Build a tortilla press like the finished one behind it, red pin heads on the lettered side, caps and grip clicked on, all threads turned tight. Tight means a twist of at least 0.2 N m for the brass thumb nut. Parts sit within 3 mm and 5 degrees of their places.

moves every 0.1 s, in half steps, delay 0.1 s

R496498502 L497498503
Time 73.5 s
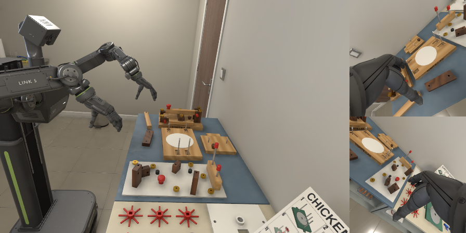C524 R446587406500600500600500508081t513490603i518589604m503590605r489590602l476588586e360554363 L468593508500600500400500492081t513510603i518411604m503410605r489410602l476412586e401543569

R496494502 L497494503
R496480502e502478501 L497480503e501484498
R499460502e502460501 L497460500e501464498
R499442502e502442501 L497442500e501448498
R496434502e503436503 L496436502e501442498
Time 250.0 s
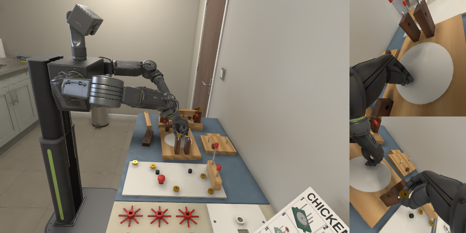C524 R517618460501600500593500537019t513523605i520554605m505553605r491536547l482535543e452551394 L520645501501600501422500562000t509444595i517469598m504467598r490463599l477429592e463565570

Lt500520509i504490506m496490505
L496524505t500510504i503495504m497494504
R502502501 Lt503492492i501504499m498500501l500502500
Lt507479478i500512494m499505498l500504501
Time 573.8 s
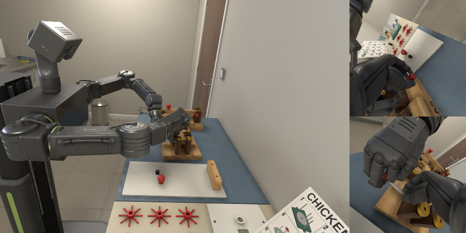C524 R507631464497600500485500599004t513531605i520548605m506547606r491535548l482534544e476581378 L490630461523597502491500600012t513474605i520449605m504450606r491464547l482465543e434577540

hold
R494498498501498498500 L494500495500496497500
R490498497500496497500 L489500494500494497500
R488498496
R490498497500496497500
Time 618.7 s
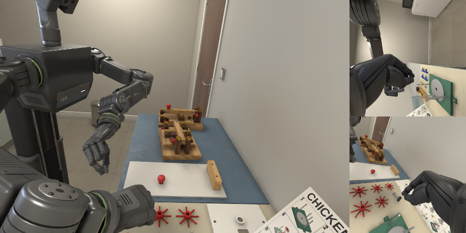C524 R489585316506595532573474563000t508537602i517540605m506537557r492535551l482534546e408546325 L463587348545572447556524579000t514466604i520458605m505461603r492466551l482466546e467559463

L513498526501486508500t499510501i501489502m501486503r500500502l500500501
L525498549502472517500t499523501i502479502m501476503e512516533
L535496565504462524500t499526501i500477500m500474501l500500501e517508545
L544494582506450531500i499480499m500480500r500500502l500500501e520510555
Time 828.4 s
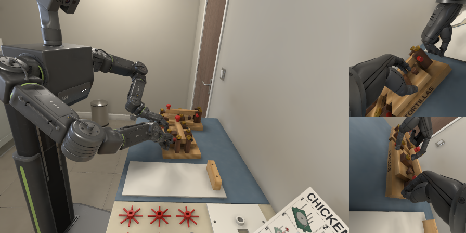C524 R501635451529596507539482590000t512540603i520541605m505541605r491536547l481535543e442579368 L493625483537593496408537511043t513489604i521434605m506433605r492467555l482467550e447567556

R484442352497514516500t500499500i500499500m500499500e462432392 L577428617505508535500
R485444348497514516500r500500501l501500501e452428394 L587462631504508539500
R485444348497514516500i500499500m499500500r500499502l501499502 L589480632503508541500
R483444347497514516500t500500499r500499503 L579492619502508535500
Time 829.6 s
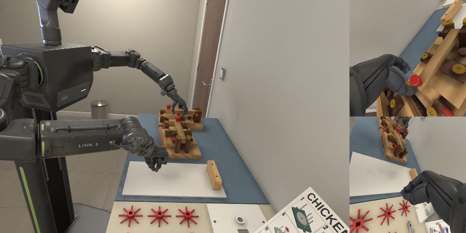C524 R492608378505600500562497578000t512537602i521541605m504542605r492535551l482534546e413554327 L516616518500600500402500520044t513489604i520433605m505433605r492467555l482467550e435550566

R489462403498510512500
R493474430
R494482451499504504500
R496490473
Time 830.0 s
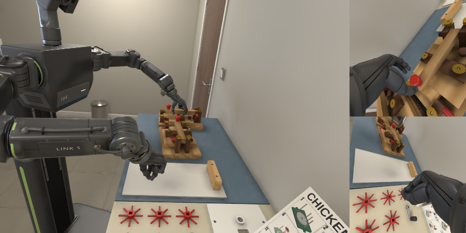C524 R491602363499600499566501575000t512537602i520540605m504542605r492535551l482534546e406551324 L516616518500600500402500520044t513489604i520433605m505433605r492467555l482467550e435550566

Rt500500499
hold
Ri501501501
hold
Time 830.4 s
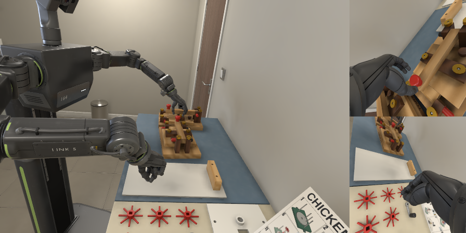C524 R490601360499600499567501574000t512536602i520540605m504541605r492535551l482534546e405551324 L516616518500600500402500520044t513489604i520433605m505433605r492467555l482467550e435550566

hold
hold
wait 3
L497512500
Rt499501501i499499500 L496522502
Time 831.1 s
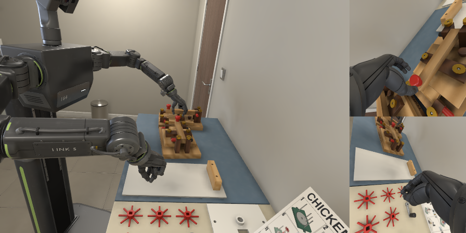C524 R490601360499600499567501574000t512537602i521542605m504541605r492535551l482534546e405551324 L516616518500600500402500520044t513489604i520433605m505433605r492467555l482467550e435550566

L494528501
L494524501e508500496
Rm500499499 L496516499
hold
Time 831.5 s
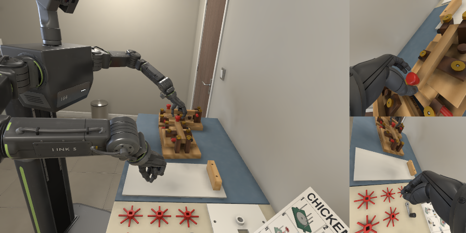C524 R491601360499600499567501574000t512537603i521542606m504542605r492535551l482534546e405551324 L516620518500600500402500520044t513489604i520433605m505433605r492467555l482467550e436551566

hold
Ri499498499
hold
hold
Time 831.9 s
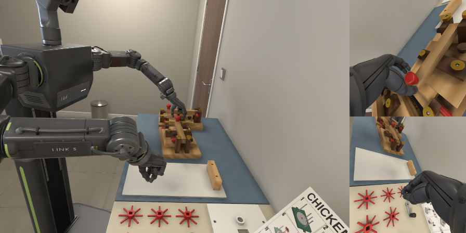C524 R490601360499600499567501574000t512537603i520541605m504542605r492535551l482534546e405550324 L516621518500600500402500520044t513489604i520433605m505433605r492467555l482467550e436550566

Rm500499500 L499498502500502500500t500494500i500505500m500505500
hold
Li500505500
Rt500500499 Lt500496500i500505500m500504500
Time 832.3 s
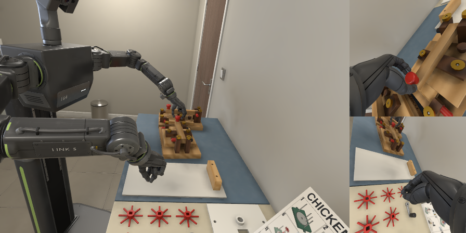C524 R491601360499600499567501574000t512537603i520542605m504542606r492535551l482534546e405550324 L516621518500600500402500521035t513484604i520437605m505437605r492467555l482467550e436550566

Lt500496500i500505500m500504500
Lt500496500i500505500m500504500
Lt500496500i500505500m500504500
Lt500501500i500499500m500504500
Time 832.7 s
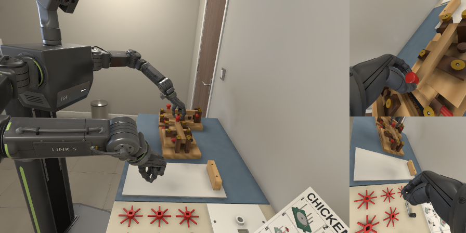C524 R490601360499600499567501574000t512537602i520541605m504542605r492535551l482534546e405550324 L516621518500600500402500521027t513481605i520442605m505441605r492467555l482467550e436550566

L498500499500498500500t500501500i500499500m500504500
Lt500495499i500503499m500501500
Lt501488498i499506499m500502499r500499498l500500499
Lt501489498r500500497l500500498
Lt501489497i499505499m500503498
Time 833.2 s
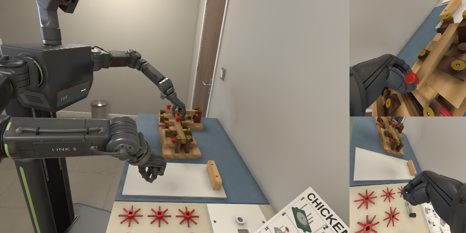C524 R490601360499600499567501574000t512537602i520541605m504542605r492535551l482534546e405550324 L516621518500600500402500520025t513480605i520443605m505443605r492466555l482467550e437550566

Li500506499m500504499r500500498l501500498
Lt501489498m500505499r500500498l501500498
L496498499t501489498r500500498
L494498498t501488497r500500498l500500498
L493500496i499506498r500500498l500500498
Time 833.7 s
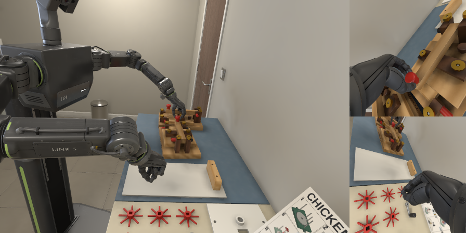C524 R491601360499600499567501574000t512537602i520541605m504542605r492535551l482534546e406550324 L516621518500600500402500520024t512480604i520443605m505443605r492466551l483467547e437550566

Rt499501500i499498499 L493500496i499507498m500505498r500500498
Lt502488497l500500498
Lt502487497r499499499
Lt501487497l500499499
